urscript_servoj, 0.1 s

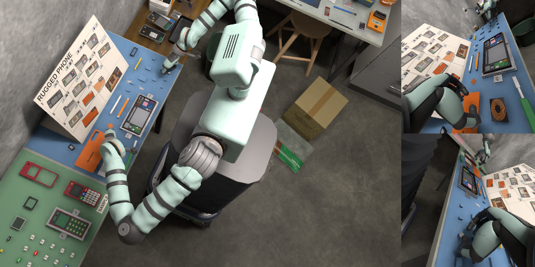R joints 42 80 -82 122 57 -22 11, 317 -235 817, 0 0 -100, 49 87 0, 6, tips 15 26 90, 15 52 92, 5 37 62. L joints 24 65 -45 123 -141 55 173, 374 195 863, -1 0 -100, -65 76 0, 14, tips 14 -21 91, 14 -58 92, 5 -36 62. Torso joints 295. Base. Camera 80 625 2297, -1 -40 -92, -91 -38 17
servoj([0.7286, 1.3901, -1.4309, 2.1366, 1.0028, -0.3853, 0.1978]) # right
rq_move(237) # right
set_thumb([0.015, 0.026, 0.090]) # right
set_index([0.015, 0.052, 0.092]) # right
set_middle([0.005, 0.037, 0.062]) # right
servoj([0.4212, 1.1309, -0.7770, 2.1479, -2.4661, 0.9674, 3.0155]) # left
rq_move(211) # left
set_thumb([0.014, -0.021, 0.091]) # left
set_index([0.014, -0.058, 0.092]) # left
set_middle([0.005, -0.036, 0.062]) # left
set_torso([0.295])
set_base([0.000, 0.000, 0.0000])

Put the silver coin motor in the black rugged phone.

servoj([0.7104, 1.3731, -1.4281, 2.1193, 0.9790, -0.3747, 0.1909]) # right
set_index([0.014, 0.052, 0.091]) # right
rq_move(212) # left
set_base([0.000, 0.000, 0.0003])
